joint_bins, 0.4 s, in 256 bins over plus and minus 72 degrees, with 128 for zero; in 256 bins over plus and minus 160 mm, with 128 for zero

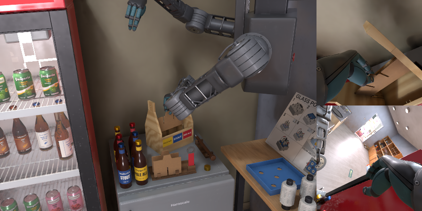R joints 96 8 -58 75 105 -75 -43, 496 145 703, 24 29 -93, -34 92 19, 30, tips 15 24 124, 23 69 125, 7 70 125, -10 40 66. L joints 49 -4 -86 77 5 -75 54, 493 -168 200, 21 22 -95, -88 47 -9, 0, tips 15 -39 124, 23 -52 126, 6 -54 125, -10 -43 56. Torso joints 601. Base. Camera -74 1145 843, 40 -83 -39, -91 -41 -6

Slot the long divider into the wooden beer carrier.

128 128 128 128 128 128 128 81 128 128 128 128 128 128 128 128 128 128 128 128 128 128 127 126 128 130 129 0 128 128 128 128 128 128 128 128 128 128 128 128 128 128 128 128
